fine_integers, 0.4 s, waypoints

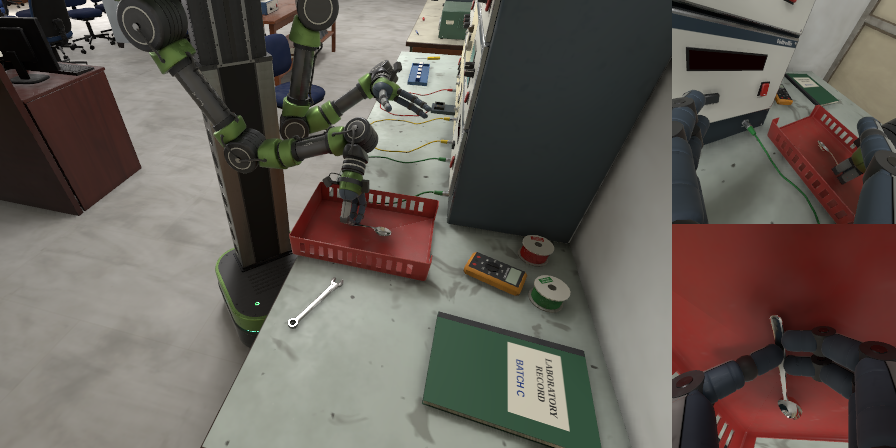R 522 92 22, 19 -5 -98, -57 81 -15, 0, tips 0 -9 129, 12 7 130, -12 6 130. L 385 348 243, 98 -3 -18, 2 -96 28, 126, tips 0 75 145, 12 -74 147, -12 -74 147. Camera 1170 -328 664, -67 38 -64, 49 87 0
52181,9210,2181,-9179,28288,-1510,0,0,-926,12890,1151,701,13000,-1151,622,13018,38522,34835,24319,22477,2953,18731,12610,0,7517,14544,1151,-7408,14653,-1151,-7408,14653

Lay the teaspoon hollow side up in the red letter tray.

53903,8104,1258,-10497,27163,-3421,97,0,-612,12666,1152,470,12935,-1152,421,12874,38523,34808,24304,22483,2943,18739,12610,0,7519,14542,1152,-7410,14652,-1151,-7410,14652
